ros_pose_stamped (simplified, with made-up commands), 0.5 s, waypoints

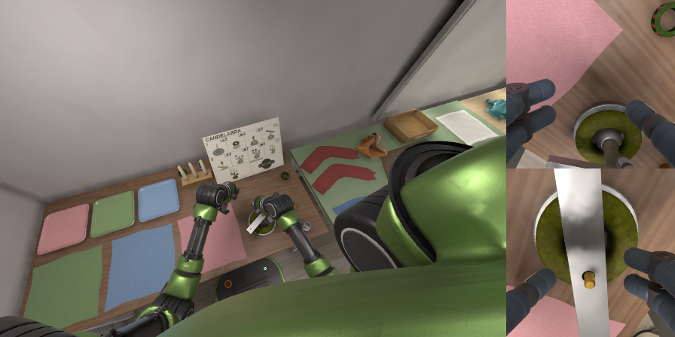R 335 -162 116, -4 -2 -100, -88 -48 4, 53, tips 0 -36 145, 12 34 147, -12 34 147. L 425 -32 167, 0 0 -100, 60 -80 0, 55, tips 0 37 145, 12 -36 146, -12 -35 146. Base. Head -20 58. Camera 96 -24 969, 50 -18 -85, -34 -94 0
right_pose: {position: {x: 0.3354, y: -0.1620, z: 0.1164}, orientation: {x: 0.859, y: -0.511, z: -0.012, w: 0.017}}
right_gripper: {position: 0.0532}
right_thumb: {thumb_x: 0.0000, thumb_y: -0.0363, thumb_z: 0.1449}
right_index: {index_x: 0.0115, index_y: 0.0341, index_z: 0.1469}
right_middle: {middle_x: -0.0115, middle_y: 0.0339, middle_z: 0.1466}
left_pose: {position: {x: 0.4249, y: -0.0322, z: 0.1672}, orientation: {x: -0.948, y: -0.319, z: -0.001, w: 0.001}}
left_gripper: {position: 0.0550}
left_thumb: {thumb_x: 0.0000, thumb_y: 0.0368, thumb_z: 0.1452}
left_index: {index_x: 0.0115, index_y: -0.0357, index_z: 0.1464}
left_middle: {middle_x: -0.0115, middle_y: -0.0348, middle_z: 0.1461}
base: {forward: 0.0000, left: 0.0000, turn_left: 0.000}
head: {pan: -0.350, tilt: 1.013}

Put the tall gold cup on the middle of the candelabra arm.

right_pose: {position: {x: 0.3355, y: -0.1620, z: 0.1328}, orientation: {x: 0.859, y: -0.511, z: -0.012, w: 0.016}}
right_gripper: {position: 0.0551}
right_thumb: {thumb_x: 0.0000, thumb_y: -0.0369, thumb_z: 0.1459}
right_index: {index_x: 0.0115, index_y: 0.0349, index_z: 0.1468}
right_middle: {middle_x: -0.0115, middle_y: 0.0353, middle_z: 0.1465}
left_pose: {position: {x: 0.4249, y: -0.0323, z: 0.1672}, orientation: {x: -0.948, y: -0.319, z: -0.001, w: 0.001}}
left_gripper: {position: 0.0555}
left_thumb: {thumb_x: 0.0000, thumb_y: 0.0371, thumb_z: 0.1452}
left_index: {index_x: 0.0115, index_y: -0.0359, index_z: 0.1464}
left_middle: {middle_x: -0.0115, middle_y: -0.0350, middle_z: 0.1459}
base: {forward: 0.0000, left: -0.0001, turn_left: 0.000}
head: {pan: -0.352, tilt: 1.013}
